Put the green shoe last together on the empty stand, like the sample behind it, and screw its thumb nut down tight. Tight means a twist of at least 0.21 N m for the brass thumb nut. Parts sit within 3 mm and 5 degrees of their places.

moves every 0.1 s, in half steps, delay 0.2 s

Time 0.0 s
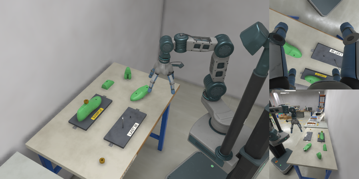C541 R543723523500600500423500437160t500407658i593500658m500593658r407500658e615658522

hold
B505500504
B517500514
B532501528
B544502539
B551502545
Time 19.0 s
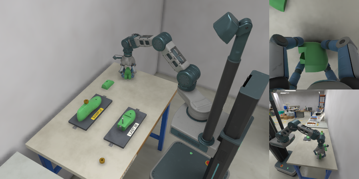C541 R493777619500600500572500569065t500452657i537500657m500536657r451500657e545684577

R500496500
R500482496
R498466486500498500500
R496450462500482500500
R495442436500466500500
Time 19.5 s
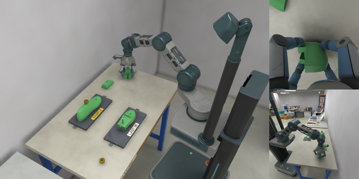C541 R493775618500600500572500569062t500454656i535500657m500535657r453500657e545684576

R492444408500450500500
R492452390500440500500
R489462381498436500500
R490468376498434500500
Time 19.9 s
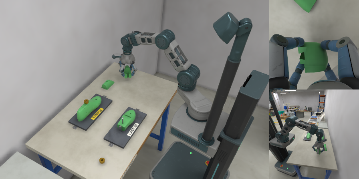C541 R492764606500600500555500583062t500454656i535500657m500535657r453500657e549675568

R490472376498434498500
R490472374500434498500
R488474377500436498500
R490474376498436500500
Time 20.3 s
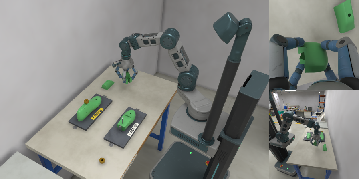C541 R490757580499600500510500599062t500454656i535500657m500535657r453500657e553668556

R490474376498436500500
R490474376500436500500e502496462
R488474375500436498500
R490474376498434498500m501480493r520501495
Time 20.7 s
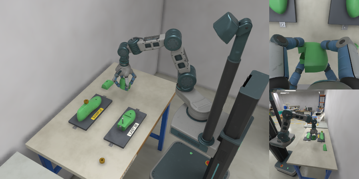C541 R487752554499600500463500593062t500454656i535500657m500535657r453500657e556664545

R488474377498434500500m501480493r520501495
R488474377500436500500m501480493r520501495
R490474376500436500500i480501492m501480492r520501495
R490476376500436500500i480501492m501480492r520501495
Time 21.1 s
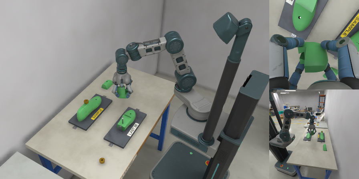C541 R485747527500600500424500565062t500454656i535500657m500534657r453500657e554663537

R490482376500436500500i480501492m501481492r520501495
R488492377500436500500i480501492m502481492r520501495
R489518381500436500500i480501493m502481493r520501495
R492544392498438500500i480501493m502481493r520501495
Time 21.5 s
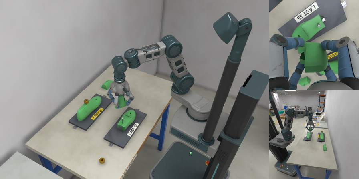C541 R482742501499600500402499522062t500454656i535500657m500534657r453500657e549664526

R496566424498454500500i480501493m502481493r520501495
R497574456500474500500i480501492m502481492r520501495
R498562482500488500500i480501492m502480492r520501495
R499542494i480501492m502481492r520501495
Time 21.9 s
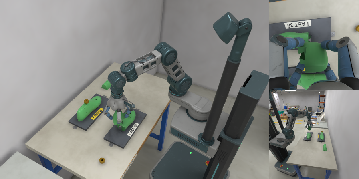C541 R481750479500600500402500479062t500454656i535500657m500534657r453500657e541667514

R500520502i480501492m502481492r520501495
Ri480501493m502481493r520501495
Ri480501493m502481493r520501495
Ri480501493m502481493r520501495
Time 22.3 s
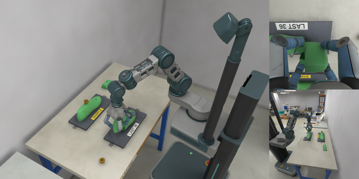C541 R480760476500600500403500474062t500454656i535500657m500534657r453500657e538670511

Ri480501492m502481492r520501495
R500502500i480501492m502481492r520501495
R500504498i480501492m502481492r520501495
R500506498i480501493m502481493r520501495
R500508500i480501493m502481493r520501495
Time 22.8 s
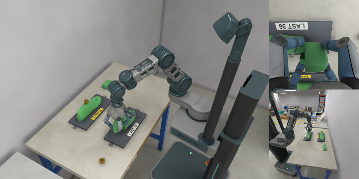C541 R480760476500600500403500474062t500454656i535500657m500534657r453500657e538670511

R500510500i480501493m503481493r520501495
R500510500i480501492m503481492r520501495
R500510500i480501492m503481492r520501495
R500510502i480501492m503481492r520501495
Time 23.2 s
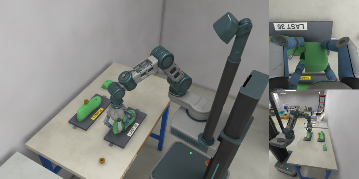C541 R480762476500600500403500474062t500454656i535500657m500534657r453500657e537670511

R500510502i480501493m503481493r520501495
R500510500i480501493m503481493r520501495
R500510498i480501493m503481493r520501495
R500510498i480501492m503481492r520501495
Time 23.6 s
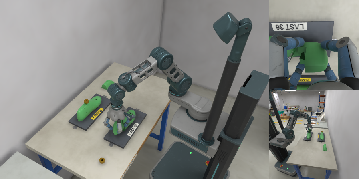C541 R480765476500600500403500474062t500454656i535500657m500534657r453500657e537671511

R500510500i480501492m503481492r520501495
R500510500i480501492m503481492r520501495
R500510500i480501492m503481492r520501495
R502510500i480501492m503481492r520501495
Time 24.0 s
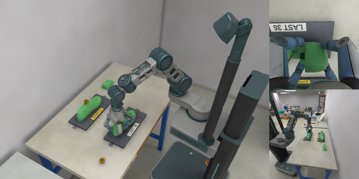C541 R480767476500600500403500474062t500454656i535500657m500534657r453500657e536672510

R500510500i480501492m503481492r520501495e500508502
R500510500i480501492m503481492r520502495e498508500
R500508500i480501492m503481492r520502495e498506500
R500508500i480501492m503481492r520502495
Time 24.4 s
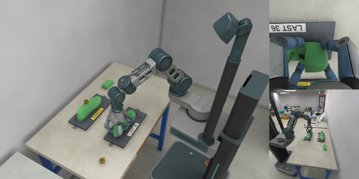C541 R480770476500600500403500474062t500454656i535500657m500534657r453500657e535673510

R500510502i480501492m503481492r520502495
R500510500i479502492m503481492r520502495
R500506500i479502492m503481492r519502495
Ri479502492m503481492r519502495
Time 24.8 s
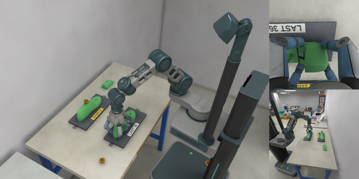C541 R480772476500600500403500474062t500454656i535500657m500534657r453500657e535674510

Ri479502492m503481492r519502495
Ri479502492m503481492r519502495
Rt500509499i484501495m503485495r515501497
Rt500503499i495500498m501495498r505500499
R500498500t500499500i501500500m500501500r499500500
R500496500t500497500i503500500m500503500r497500500
R500492500t500495500i505500500m500505500r495500500
R500480500t500485500i524500500m500524500r485500500
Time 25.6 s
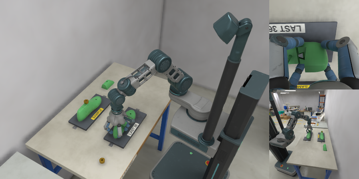C541 R480773476500600500403500474064t500452657i536500657m500536657r452500657e534674509

R500464504i521500500m500521500
R497438512t500494500i516500500r494500500
R495414525t500502501
R490410551m500502500
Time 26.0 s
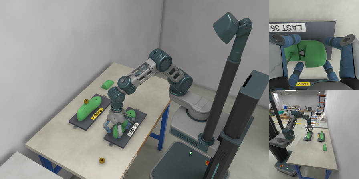C541 R480770476500600500403500474085t500443657i548500658m500547657r444500657e536673510

R483422578502498500500
R477450601
R474478614
R475502620
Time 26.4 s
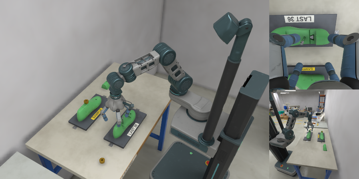C541 R478751486499600500404499474097t500442658i558500657m500558657r441500657e541668517

R473516620
R473522618500500500500
R473524618
R475522618
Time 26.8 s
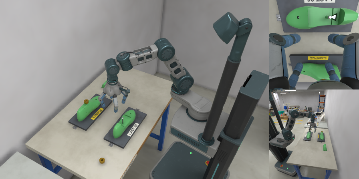C541 R472749511500600500404500473097t500442658i558500657m500558657r441500657e541668527

R475522618500500500500
R475524618500498500500e478530551
R473524620e476534551
R475522620e473534549
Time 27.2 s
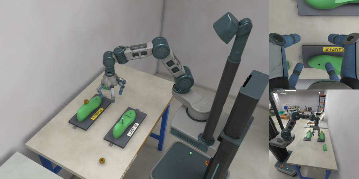C541 R467754536500600500404500473097t500442658i558500657m500558657r441500657e537672537

R473522616e471538548
R473524616e469546550
R475526616
R476528607
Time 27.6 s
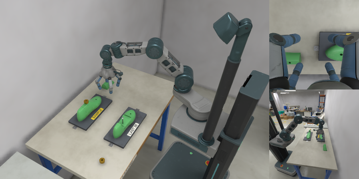C541 R462759558501600499404500472097t500442658i558500657m500558657r441500657e531680549

R476530595502498502500
R484528570
R489526544
R494516519
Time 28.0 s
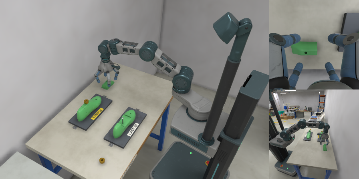C541 R457765585501600499404500471097t500442658i558500657m500558657r441500657e523692559

R496506504
hold
R500498498500500500500
hold
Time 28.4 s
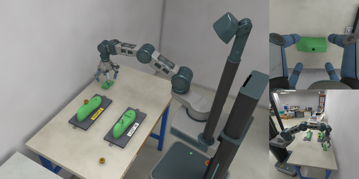C541 R455769591500600500404500471097t500442658i558500657m500558657r441500657e521696561

hold
R500518500t500505499i495500500m500495500r505500500
R498538500
R500550500t500505500i495500500r505500500
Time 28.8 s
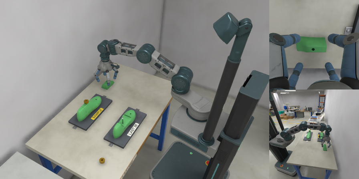C541 R455769591500600500404500471097t500442658i558500657m500558657r441500657e521696561

R500548500t500505500i495500500m500495500r505500500
R500540500t500505500i495500500m500495500r505500500
R500530500t500505500i495500500r505500500
R500514500t500505500i495500500m500495500r505500500
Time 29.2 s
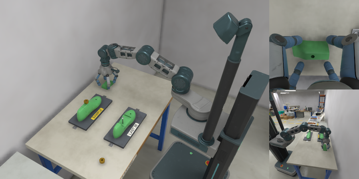C541 R455779590500600500404500471085t500449657i553500657m500552657r447500657e520699562

Rt500504500i495500500m500495500r505500500
Rt500505500i495500500
R500500500t500499500i495500500m500496500r499500500
Ri495500500m500496500
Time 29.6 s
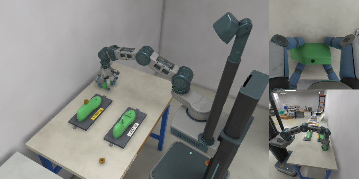C541 R455782591500600500404500471075t500453657i547500658m500547657r451500657e519701562

Ri495500500m500496500
Ri499500500m500501500
Rt500508498i488500497m500489497r513500498
Rt500517496i476500492m500477493r525500494
Rt500523493i467500486m500467487r534500489
R500498500t500520494i468500487m500469488
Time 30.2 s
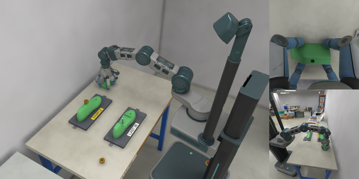C541 R455782590500600500404500471069t500455657i542500657m500543657r452500657e519701562

R502486496
R503468490r530500490
R511450469
R518440446
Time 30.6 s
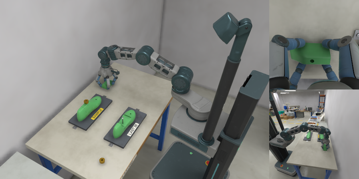C541 R455781590500600500404500471065t500457656i540500657m500541657r455500657e520700562

R525440419
R531446400
R534454388e545444455
R535460385e545450455
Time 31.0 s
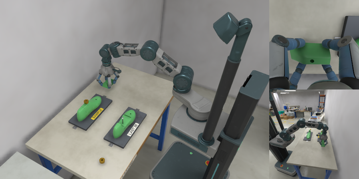C541 R459768577500600500404500471065t500457656i540500657m500541657r455500657e525688557

R537466385
R537468383
R537468381
R537468383
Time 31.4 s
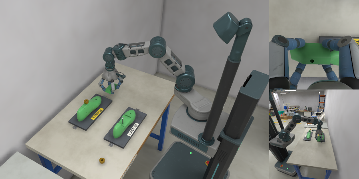C541 R467760553499600501404500471065t500457656i540500657m500541657r455500657e535676546

R535468383
R535468383
R535468381m501470488r529501490
R535470383m501470488r529501490
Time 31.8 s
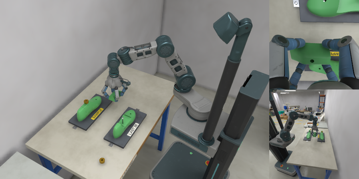C541 R474754528499600500404500471065t500457656i540500657m500541657r455500657e543669536

R535474383i470501487m501470488r529501490
R535480385i470501487m502470488r529501490
R533494400i470501487m502470488r529501490
R525508421i470501488m502470488r529501490
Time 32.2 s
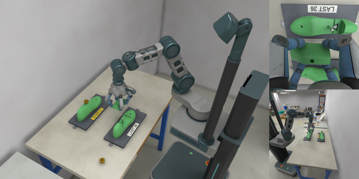C541 R482748503500600500404500471065t500457656i540500657m500541657r455500657e548665528

R517520450i470501488m502470488r529501490
R507524475i470501488m502470488r529501490
R503514492i470501488m502470488r529501490
R500504500i470501488m502470488r529501490
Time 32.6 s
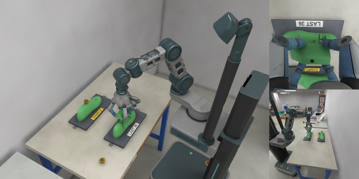C541 R486749489500600500404500471065t500457656i540500657m500541657r455500657e548664521

Ri470501488m502470488r529501490
Ri470501488m502470488r529501490
R500500500i470501488m502470488r529501490
R500502500502502498500i470501488m502470488r529501490
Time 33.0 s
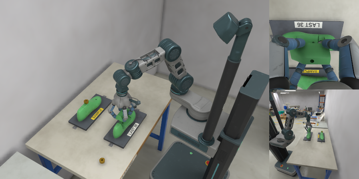C541 R487751488500600500404500471065t500457656i540500657m500541657r455500657e547665520

R500504500i470501488m502470488r529501490
R500506500i470501488m503470488r529501490
R500508500502500500500i470501488m503470488r529501490
R500510500i470501488m503470488r529501490
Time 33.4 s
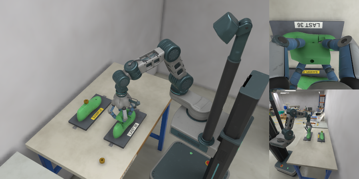C541 R487752488501600501404501472065t500457656i540500657m500541657r455500657e546665520

R500510498i470501488m503470488r529501490
R502510500i470501488m503470488r529501490
R500510502i470501488m503470488r529501490
R500510500i470501488m503470488r529502490
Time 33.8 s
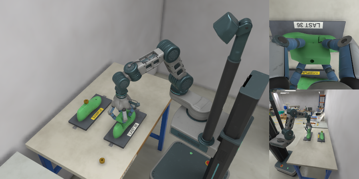C541 R487754488501600502404502472065t500457656i540500657m500541657r455500657e546665519

R500510500i470502488m503470488r529502490
R500510500i470502488m503470488r529502490
R500510500i470502488m503470488r529502490
R500510500i470502488m503470488r529502490
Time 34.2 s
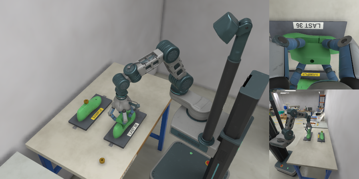C541 R487757488501600502404502472065t500457656i540500657m500541657r455500657e545666519

R500510500i470502488m503470488r529502490e498510502
R500510500i470502488m503470488r529502490
R502508500t500518495i470502488m503470488r529502490
R502508500i469502488m503470488r529502490
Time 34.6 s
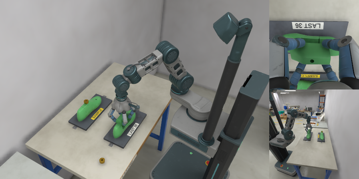C541 R486759488501600502404502472065t500457656i540500657m500541657r455500657e544667519

R500510500i469502488m503469488r529502490
R500510500i469502488m504469488r529502490
R500510500i469502488m504469488r529502490
R500510500i469502487m504469488r529502490
